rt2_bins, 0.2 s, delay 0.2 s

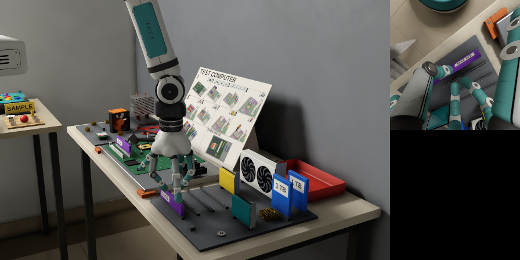R 440 -292 75, 0 0 -100, 99 -15 0, 23, tips 0 -20 147, 113 -37 129, 11 16 146, -11 16 147, -113 -37 129. Base. Camera -169 -1200 555, 58 76 -29, 80 -60 0

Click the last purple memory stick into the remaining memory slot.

0 127 127 122 128 128 128 217 128 128 128 128 128 128 128 128 128 128 128 128 128 128 128 128 128 128
